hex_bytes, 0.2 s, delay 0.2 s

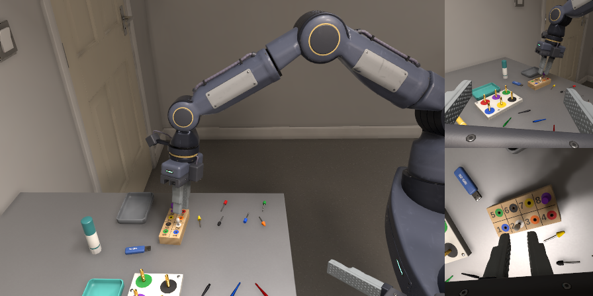R -122 569 668, -12 97 -22, 39 25 88, 20. L 99 418 309, -72 7 69, 70 12 71, 110. Camera 647, -2 53 85, 100 4 0

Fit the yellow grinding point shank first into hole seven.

7EB84E7EA89D6F5958D26800800800800800800000
